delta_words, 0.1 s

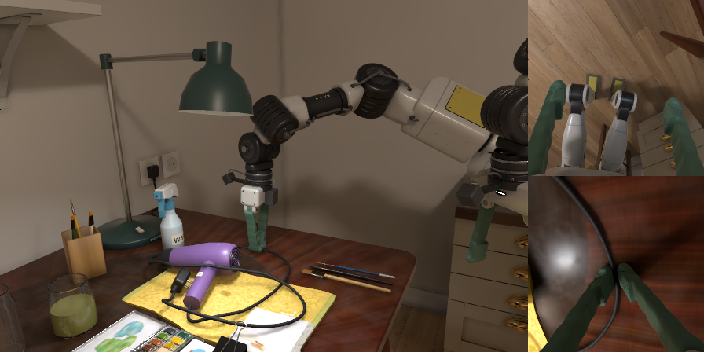R -35 428 901, -7 100 2, 43 1 90, 7. L 364 326 544, 9 100 2, -25 0 97, 124. Camera 441, -1 27 96, 100 4 0

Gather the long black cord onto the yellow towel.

R left 1 down 4 near 2 tipaway 0 open 3 L left 1
